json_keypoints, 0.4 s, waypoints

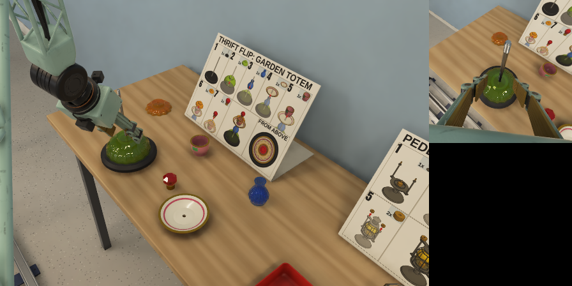R 788 369 100, 54 1 -84, 1 -100 0, 78. Base. Camera 41 -187 807, 72 26 -64, 35 -94 1
{"arm": {"points": [722.9, 368.6, 201.3, 787.2, 418.3, 100.3, 788.3, 320.1, 100.3]}, "base": [0.0, 0.0, 0.000]}

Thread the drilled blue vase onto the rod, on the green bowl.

{"arm": {"points": [668.0, 310.6, 222.4, 733.9, 356.7, 120.8, 728.7, 258.6, 120.3]}, "base": [0.0, -0.1, 0.000]}
